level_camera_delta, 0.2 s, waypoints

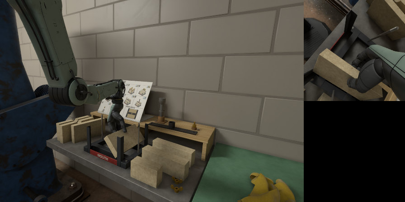R -156 326 814, 56 76 -34, -65 65 39, 26, tips 20 33 148, 30 78 150, 9 79 150, -13 51 67. Base. Camera 1222, 1 17 98, 100 -4 0

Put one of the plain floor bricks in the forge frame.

R503499497499500499485t503527491i498486496m499487495r500500500 B500500500
